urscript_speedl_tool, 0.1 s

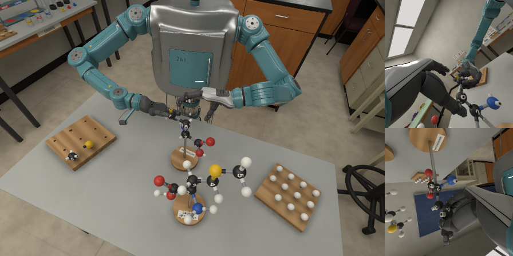R -48 520 490, 66 -38 -65, 73 52 44, 28, tips 13 23 124, 25 64 126, 6 67 126. L 30 480 480, -59 81 -1, 81 59 -6, 96, tips 15 11 123, 24 -105 124, 7 -105 126. Base. Camera 779, 4 77 64, 100 -5 0

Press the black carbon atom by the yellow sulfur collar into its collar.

speedl(in_tool([0.000, 0.000, 0.000, 0.00, 0.00, 0.00]), a=5) # right
rq_move(169) # right
set_thumb([0.000, -0.015, 0.001]) # right
set_index([0.001, 0.010, 0.001]) # right
set_middle([0.000, 0.011, 0.001]) # right
speedl(in_tool([0.006, -0.017, 0.013, -0.15, -0.12, 0.29]), a=5) # left
rq_move(0) # left
set_thumb([0.000, 0.000, 0.000]) # left
set_index([0.000, 0.000, 0.000]) # left
set_middle([0.000, 0.000, 0.000]) # left
set_base([0.000, 0.000, 0.00])
